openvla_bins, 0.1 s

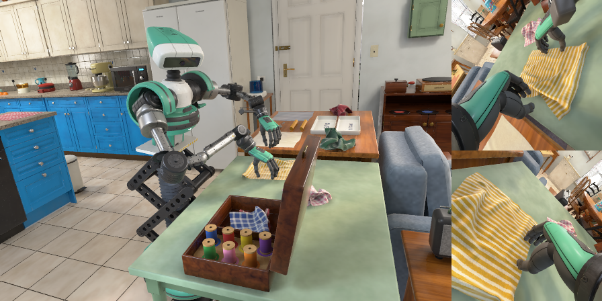R 173 105 1366, 9 95 31, 96 0 -28, 48, tips 15 15 124, 21 78 125, 4 79 125, -12 79 122, -28 81 110. L 208 -29 1533, 9 94 33, -51 -24 83, 20, tips 15 -30 124, 21 -64 125, 4 -64 125, -12 -65 121, -27 -67 109. Base. Camera 564, -9 -94 -32

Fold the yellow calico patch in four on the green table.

128 128 128 128 128 128 129 128 128 128 128 128 128 128 128 128 128 128 128 128 128 128 128 128 128 128 128 128 52 128 128 128 128 128 128 128 128 128 128 128 128 128 128 128 128 128 128
